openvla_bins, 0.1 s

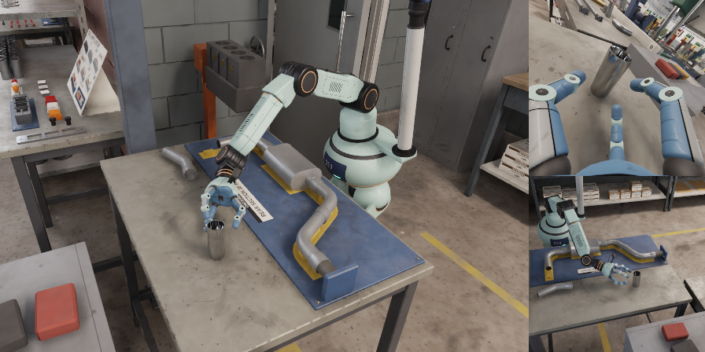R -134 122 1104, -12 68 -72, -99 -9 8, 63, tips 0 -57 147, 27 15 147, -26 15 147. Base. Camera 748, 4 -85 -53

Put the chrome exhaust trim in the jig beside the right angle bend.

128 128 128 128 128 128 111 128 128 128 128 128 128 128 128 128 128 128 128
